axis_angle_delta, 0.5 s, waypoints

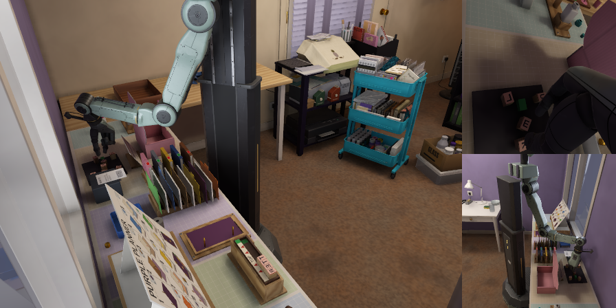R 191 -519 92, 30 6 -95, -93 -19 -31, 18, tips 20 30 148, 21 82 150, 8 52 90, -13 48 80. Base. Camera 1169 617 888, -77 -37 -52, -42 91 -4

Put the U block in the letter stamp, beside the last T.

position: -5.1 -1.8 -1.4; rotation: 0.10 0.35 -0.93 36.8; gripper: 1.8; thumb: 0.0 0.0 0.0; index: 0.0 0.0 0.0; middle: 0.0 0.0 0.0; ring: 0.0 0.0 0.0
